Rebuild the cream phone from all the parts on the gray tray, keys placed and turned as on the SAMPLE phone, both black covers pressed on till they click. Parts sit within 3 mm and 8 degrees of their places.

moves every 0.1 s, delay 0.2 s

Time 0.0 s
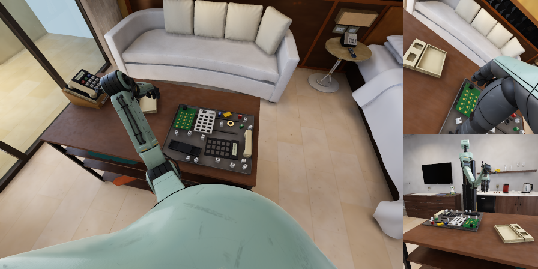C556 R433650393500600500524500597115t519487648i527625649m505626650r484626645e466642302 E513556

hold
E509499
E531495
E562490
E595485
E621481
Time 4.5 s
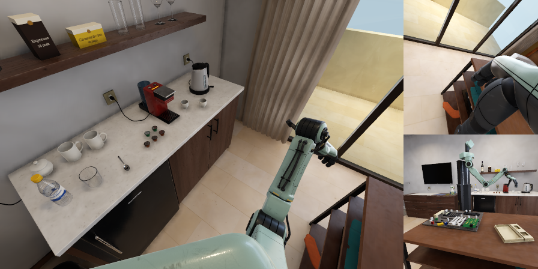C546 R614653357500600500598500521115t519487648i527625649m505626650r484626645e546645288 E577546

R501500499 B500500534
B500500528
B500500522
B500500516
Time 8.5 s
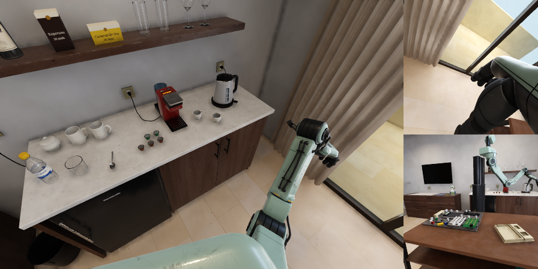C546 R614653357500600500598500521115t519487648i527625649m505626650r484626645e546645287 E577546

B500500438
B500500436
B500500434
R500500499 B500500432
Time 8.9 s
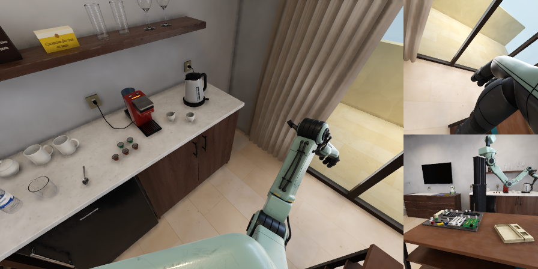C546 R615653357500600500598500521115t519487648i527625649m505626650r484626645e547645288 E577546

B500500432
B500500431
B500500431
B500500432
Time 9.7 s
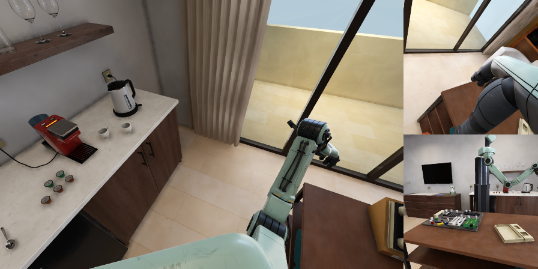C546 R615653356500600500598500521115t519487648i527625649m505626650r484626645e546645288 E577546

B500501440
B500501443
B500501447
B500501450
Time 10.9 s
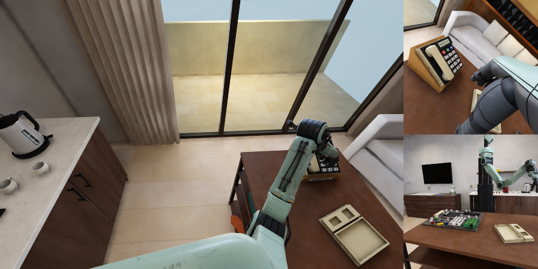C546 R614653357500600500598500521115t519487648i527625649m505626650r484626645e546646288 E577546

B500501494
hold
hold
B500500500 E496501
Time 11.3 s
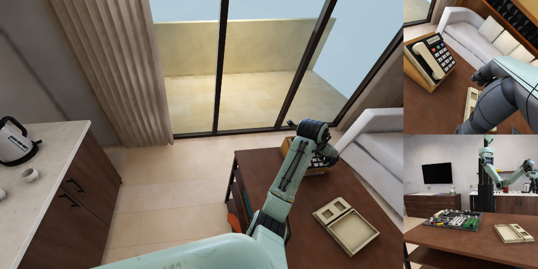C546 R614653357500600500598500521115t519487648i527625649m505626650r484626645e546645288 E577546

E479504
E454507
E423512
E395516
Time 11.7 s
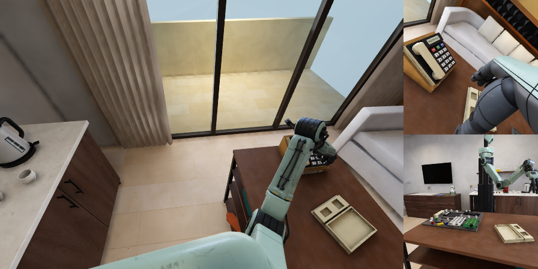C546 R611653360500600500597500523115t519487648i527625649m505626650r484626645e545645289 E576546

E371520
E353522
E341524
E338524
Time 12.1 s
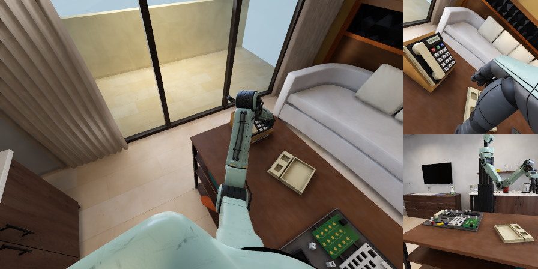C550 R550652395500600500580500560115t519487648i527625649m505626650r484626645e517644304 E552550

E342524
E354522
E373519
E398515
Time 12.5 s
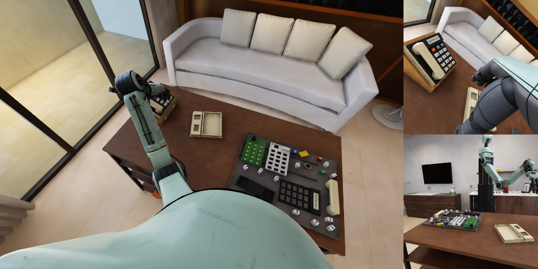C556 R431650392500600500522500598115t519487648i527625649m505626650r484626645e465642301 E512556

E428511
E459506
hold
hold
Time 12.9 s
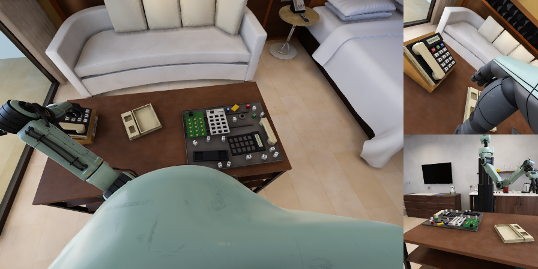C560 R363649342500600500473500596115t519487648i527625649m505626650r484626645e436641279 E483560

hold
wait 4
Ri498500500m500490500r500497500
Ri496500500m500464493r500471500
Ri494500499m501438469r501436480
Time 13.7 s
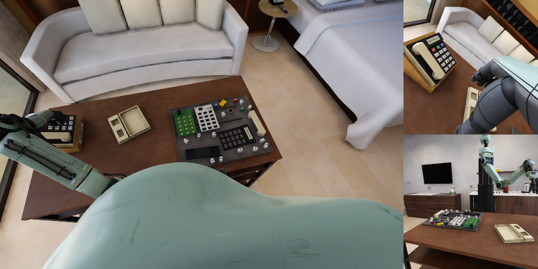C561 R356649333500600500467500594115t519487648i527625649m505626650r484626645e434641275 E480560

Ri494500499m502442451r502431450
Rm503466450r503455442
Rr502485459
hold
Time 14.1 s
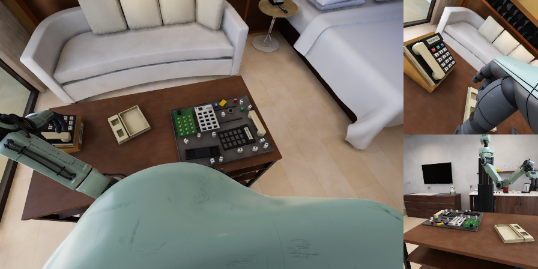C561 R356649333500600500467500594088t519487648i521625648m506564620r485562624e434641275 E480560

Rm500499496r500500493
Rr500501495
Rr500501497
hold
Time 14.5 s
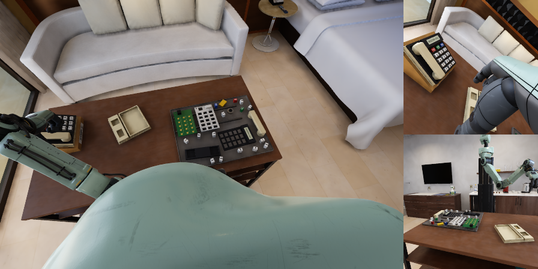C561 R356649333500600500467500594083t520487648i519625648m507552590r487547583e434641275 E480560

R501499501t500502501i500492502
R505495504t500505501i500488502
R511491508t500508501i500487501
R523493517500501500500t500510501i500489500
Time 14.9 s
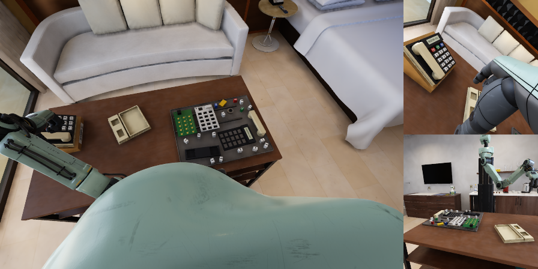C561 R357648334500600500467500594080t520488648i519620649m507552589r487548580e434641275 E480560

R534498525t500510501i500490500
R544500532500501500500t500507500i500490500
R549500536500502500500t500505499i500489500
R551500537t500503498i500489500
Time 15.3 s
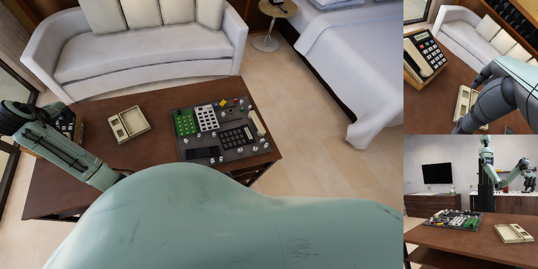C561 R369646342500600500468500595059t520500651i520605650m507552589r487548580e438642279 E480560

R551500537500501500500t500506499i500489500
R550500537500502500500t500508500i500489500
R550500537500502499500t500510500i500495500
R550500538500502499500t500511500i500496500
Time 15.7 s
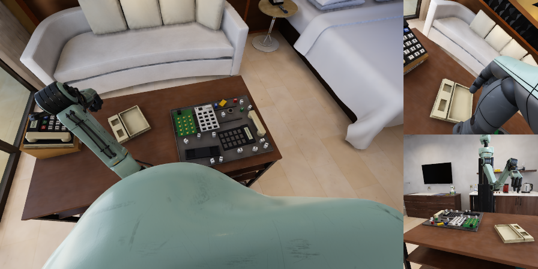C561 R391646358499600500470500595046t520506649i520591650m507552589r487548580e450646286 E480560

R551500538t500511500
R551500537500502500500t500511500
R550500537t500501500i500497500
R550499538501502499500t500506499i501490498m500501498r500500498
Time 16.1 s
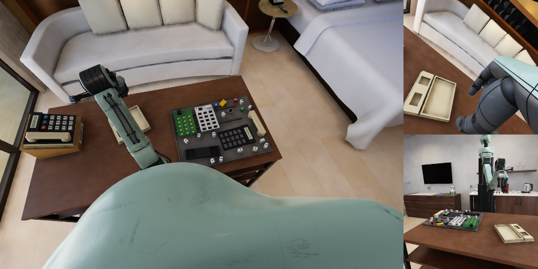C561 R414646375500600500472500596031t520519649i520587650m508552589r487548580e460647293 E480560

R550500538t500501500i500499500m500501501r500500499
R550504537500502500500t499505500r500500501
R549509536t500504500i500499500m500500501r500500501
R548516535501502500500t501511498i501490498m500500496r500500497
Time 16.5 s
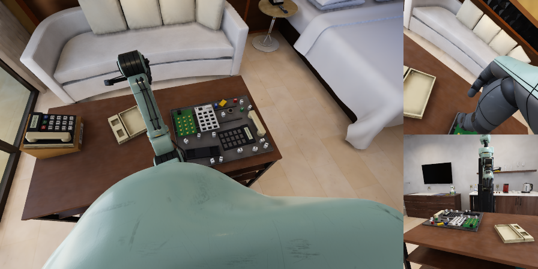C561 R437646392500600500475500597024t520524648i520583649m508552589r487548579e471645302 E480560

R545524532t500501500i499501500m501500500r500500499
R537532526i499505501m500500502r500500501
R527536519501501500500t499495501m500500503r500500502
R517536512
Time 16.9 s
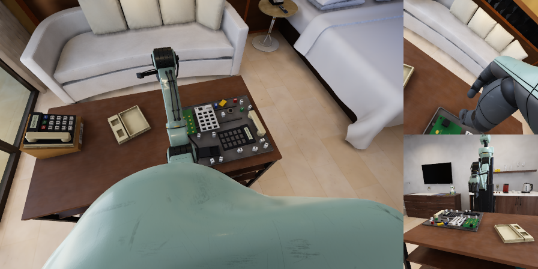C561 R458655406500600499476501597017t520530648i520581649m508552588r487548578e481644307 E480560

R509532506
R504525502
R500518500
R499510500
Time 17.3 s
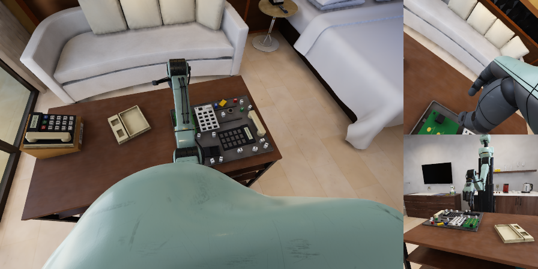C561 R465670411500600499477501597023t519527649i520585650m508552590r487548580e486646305 E480560

hold
hold
hold
R500501500
R500507500e500507500
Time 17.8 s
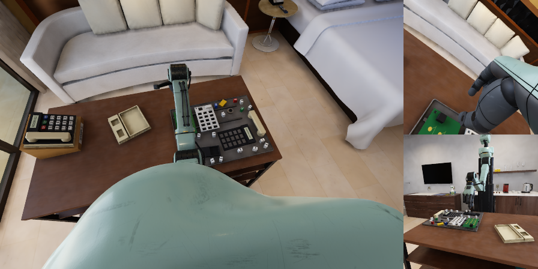C561 R465673411500600500477500597023t519527649i520585650m508552590r487548580e486647303 E480560

R500514500e500515500
R500520500e500520500
R500524500e500521499
R500525500e500521498
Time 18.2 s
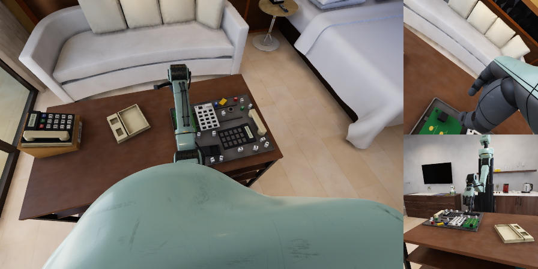C561 R465674411500600500477500597023t519527649i520585650m508552590r487548580e486646303 E480560

R500521499e500520499
R500519499e500520500
R500520500e500520500
R500520500e499520500
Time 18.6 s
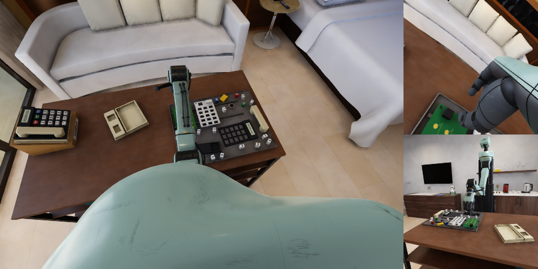C561 R465675411500600500477500597023t519527649i520585650m508552590r487548580e486646303 E480560

R500519500e499520500
R500519500e499520501
R500519500e499520501
R500517500e499519501
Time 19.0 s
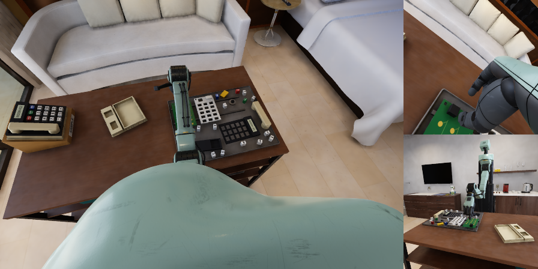C561 R465675411500600500477500597023t519527649i520585650m508552590r487548580e486646302 E480560

R500511500e499515502
hold
hold
hold
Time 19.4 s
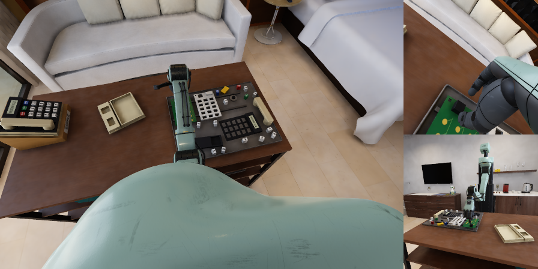C561 R465673411500600500477500597023t519527649i520585650m508552590r487548580e486647303 E480560

hold
R499507500
R498514500
R499517499
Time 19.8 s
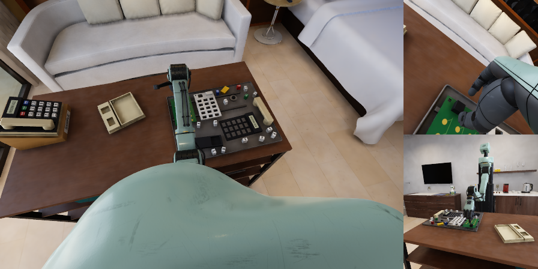C561 R465674411500600500477500597023t519527649i520585650m508552590r487548580e486647303 E480560

R500517499
R500515500
R500511500
R500507500
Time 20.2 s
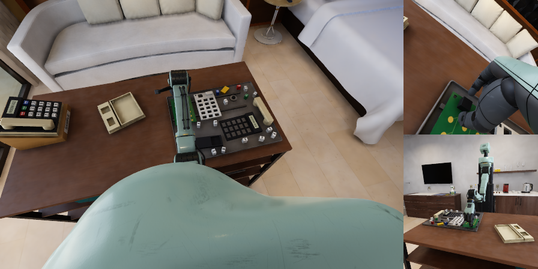C561 R465681411500600500477500597023t519527649i520585650m508552590r487548580e486648301 E480560

hold
hold
hold
R500499500500500499500t500504500i500496500
Rt500508500i500493500
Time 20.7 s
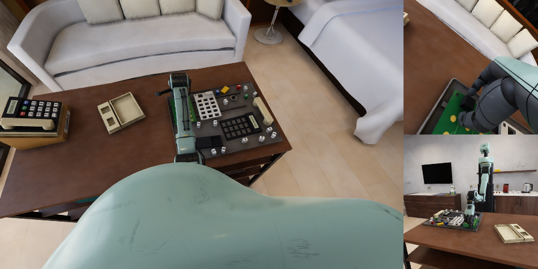C561 R465683411500600500477500597023t519527649i520585650m508552590r487548580e486649300 E480560

Rt500510500i501490500
Rt500510500i501494500
R500499500t500504500i501494500
R500498499t500503500
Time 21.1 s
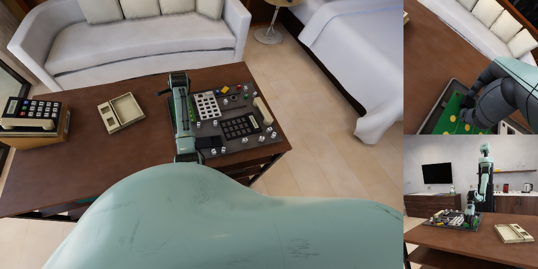C561 R465683411501600500477500597011t519535649i521577650m508552590r487548580e486649300 E480560

R500496500t501505498i501492498m500500499r500500499
R500494500t501513496i502486495m500500496r500500496
R500488500t502517494i503483494
R499480500i502485495m500500496r500500496
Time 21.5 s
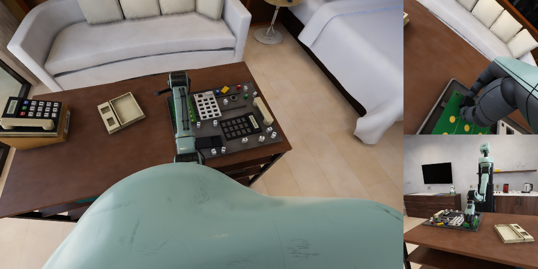C561 R465682411501600500477500597007t520537649i521574650m508552589r487548579e486649301 E480560

R494470500t502519494i503484495m500500496r500500497
R486465501499498500500t502519494i502483494m500500496r500500497
R468473501499496500500m500500496r500501497
R451485502499494500500m500500496r500501497
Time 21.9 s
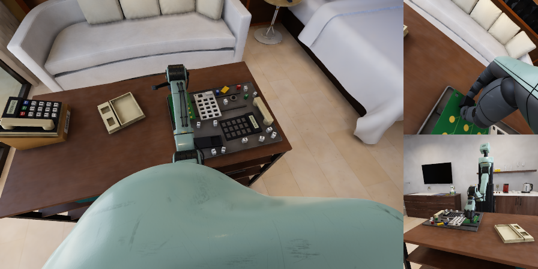C561 R463672411500600500477500597006t520538648i522573650m508553584r487549574e485647303 E480560

R442494502499493501500
R440498502500493501500m500500497r500501497
R440500501500493501500m500501497r500501497
R440500501500493501500
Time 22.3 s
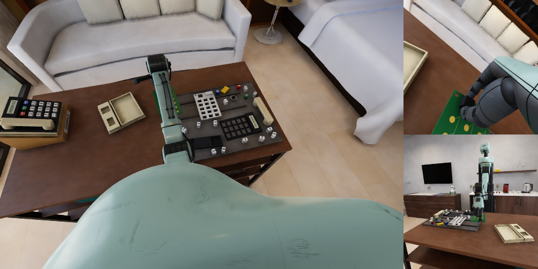C561 R441666412499600499468501595006t519537648i521573650m508553579r487550571e478642308 E480560

R440499500500494501500m500501498r500501498
R440500499500494501500
R441500499501494501500
R442500499501494501500
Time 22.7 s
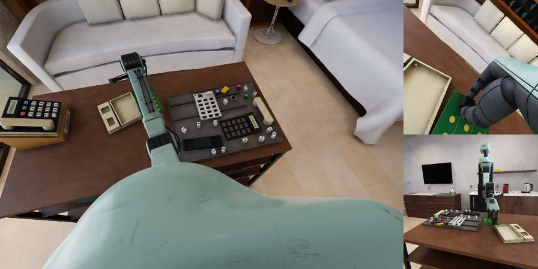C561 R414666413499600498459501591007t519537648i521573650m508554576r487551567e466635312 E480560

R448502498500495501500
R455506497500496501500
R467513498501497501500
R479519499501498501500
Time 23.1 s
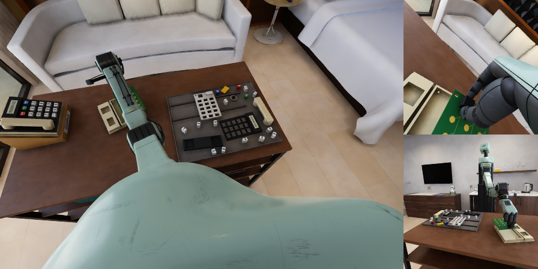C561 R390667412499600498451501587007t519537648i521573650m508554576r487551567e453625316 E480560

R490519500
R497515500
R501509500500500501500
hold
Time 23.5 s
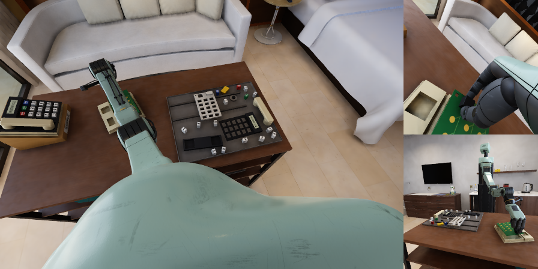C561 R381674412498600498449501586007t519537648i521573650m508554576r487551567e448620317 E480560

hold
hold
R500502501501500499500
R500504501502500498500
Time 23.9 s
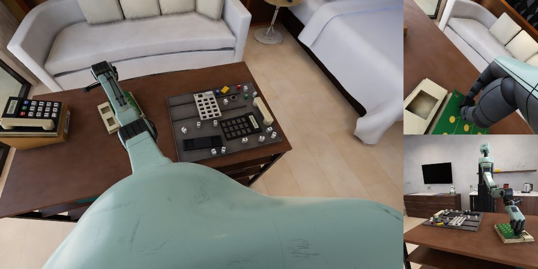C561 R381676412498600498449500586007t519537648i521573650m508554576r487551567e448621317 E480560

R500505500501500498500
R500506500
R502504498
R503503496499500499500
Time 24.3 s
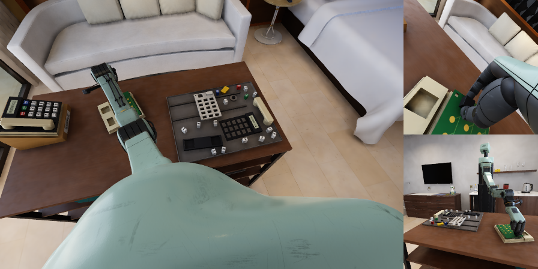C561 R382678412500600500449500586007t519537648i521573650m508554576r487551567e448621316 E480560

R502504498498500499500
R500504501497500498500
R502503502
R504501503
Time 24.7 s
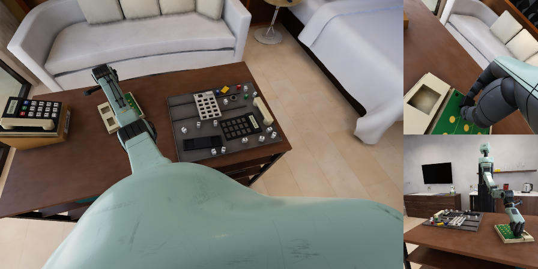C561 R382680411501600498449502586007t519538648i521573650m508554576r487551567e448621316 E480560

R503502501501500499500
R500503500503500497500
R499504499503500498500
R500502499503500500500
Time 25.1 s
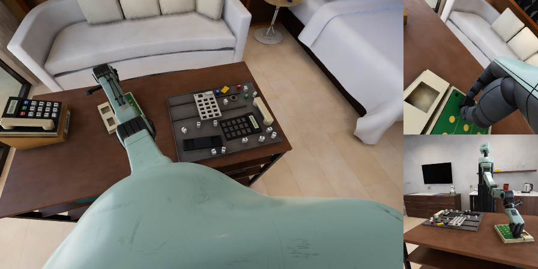C561 R383681412503600498449503586007t520537648i521573650m508554576r487551567e447619318 E480560

R501500499
hold
hold
hold
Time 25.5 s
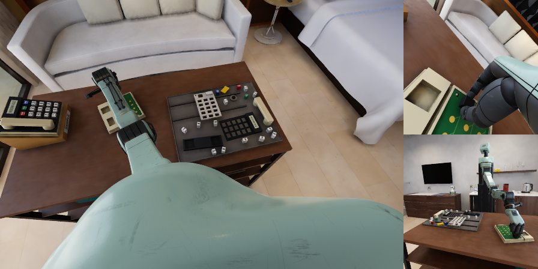C561 R383682412504600502449501586007t520537648i521573650m508554576r487551567e447622315 E480560

R500500500t501510497i501492497
R500501500t500501500i500499500
Rt500499500i500501500
R500500500500500501500
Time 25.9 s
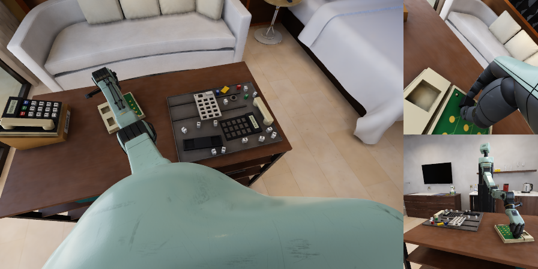C561 R383683412504600501449501586008t520537648i521573649m508554576r487551567e448622315 E480560

R500500500t500499500i500501500
R500499500500500499500i500502500
Rt500496500i499506500m500500501r500500501
R500498500t500491500i498512500m500500502r500498506
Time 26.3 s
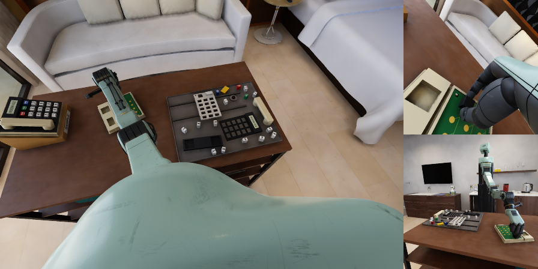C561 R383682412503600502449500586010t519535649i521574650m508554576r487551567e448622315 E480560

R500496500t500490500i498512500m500499508
R500493500t500494500i499508500m500500507r500499506
R500488500m500500507r500499507
R501484500m500500506r500499506
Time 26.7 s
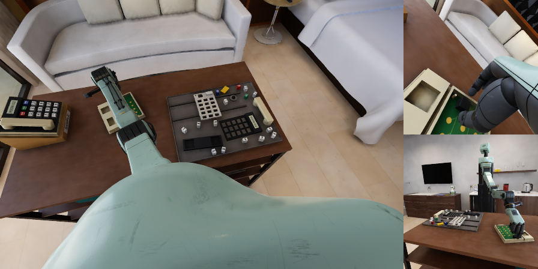C561 R383681412504600502449501586025t519526649i519586650m508553581r487549572e447622315 E480560

R503481500i500499500m500499505
R508481501m500499504r500500502
R523487504501499500500
R539495506501497499500
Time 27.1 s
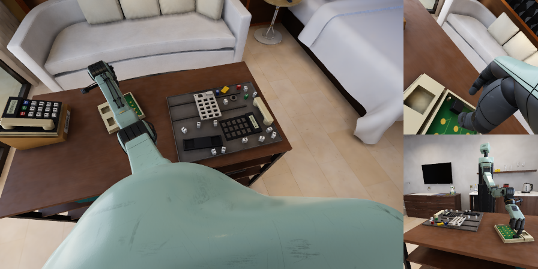C561 R384674412504600502449500586026t519525649i519588650m508553588r487548579e448622315 E480560

R551500507500496499500
R558500509500496499500
R561501508501496498500
R561501508501496498500
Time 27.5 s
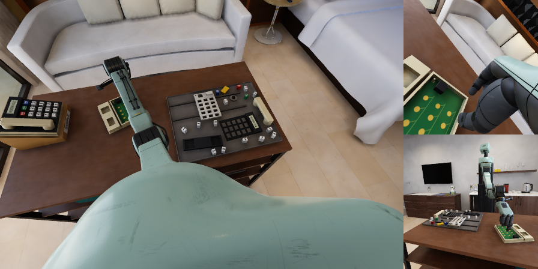C561 R402671415505600504445499583026t519525649i519587650m508552590r487548580e456629314 E480560

R561501507501496499500
R561500507501496499500
R561501507501496498500
R561500507501496498500
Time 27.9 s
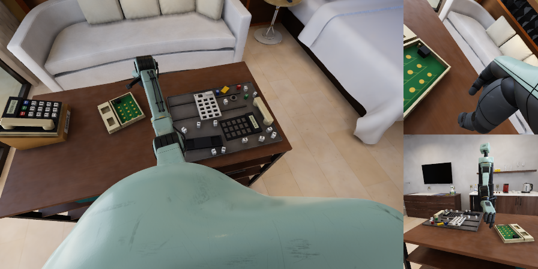C561 R429671417506600507440498580026t519525649i519587650m508552590r487548580e471636313 E480560

R561500506501496498500
R561499507501495499500
R560500507501495499500
R561501507502496498500
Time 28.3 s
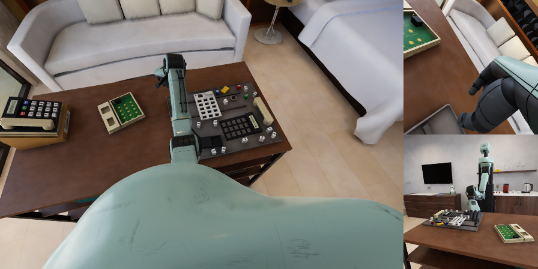C561 R457671420508599510434498575026t519525649i519587650m508552590r487548580e484639313 E480560

R561500507502496498500
R560499508501496499500
R560500508501496499500
R561501507502496499500
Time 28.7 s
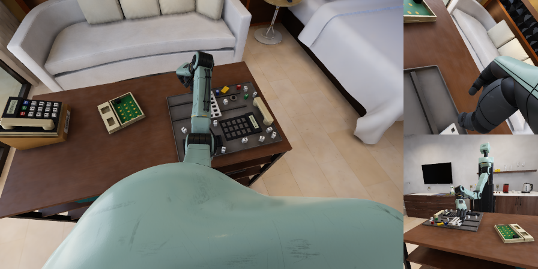C561 R484671423509599513429497570026t519525649i519587650m508552590r487548580e497638315 E480560

R560500507502496499500
R559499507502496498500
R554500506502496498500
R548502505501496499500
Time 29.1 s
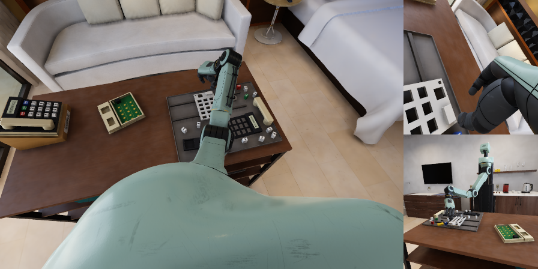C561 R511671426509598516424496565026t519525649i519587650m508552590r487548580e510632318 E480560

R537508504
R526514504501499499500
R513517502
R504514500
